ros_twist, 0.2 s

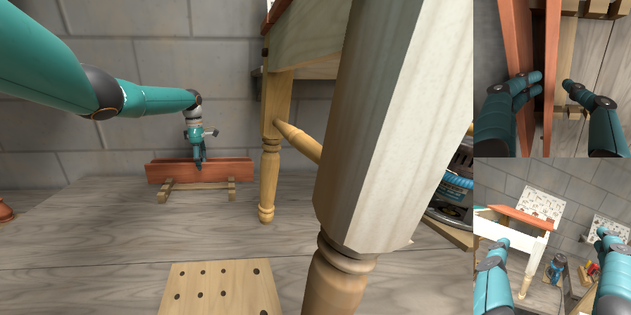R 458 -323 1267, 55 84 5, 76 -51 40, 126, tips 0 -75 146, 12 74 147, -12 74 146. L 463 624 773, 4 -3 -100, -61 -79 0, 30, tips 0 24 146, 12 -23 146, -12 -23 146. Base. Head 49 23. Camera 168 70 1056, 60 70 -39, 76 -66 0

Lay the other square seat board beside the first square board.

right_twist: {linear: {x: 0.000, y: 0.000, z: 0.000}, angular: {x: 0.00, y: 0.00, z: 0.00}}
right_gripper: {position: 0.126}
right_thumb: {thumb_x: 0.000, thumb_y: 0.000, thumb_z: 0.000}
right_index: {index_x: 0.000, index_y: 0.000, index_z: 0.000}
right_middle: {middle_x: 0.000, middle_y: 0.000, middle_z: 0.000}
left_twist: {linear: {x: -0.001, y: 0.000, z: -0.023}, angular: {x: -0.01, y: 0.06, z: 0.00}}
left_gripper: {position: 0.030}
left_thumb: {thumb_x: 0.000, thumb_y: 0.000, thumb_z: 0.000}
left_index: {index_x: 0.000, index_y: 0.000, index_z: 0.000}
left_middle: {middle_x: 0.000, middle_y: 0.000, middle_z: 0.000}
cmd_vel: {linear: {x: 0.000, y: 0.000}, angular: {z: 0.00}}
head: {pan: 0.00, tilt: 0.00}
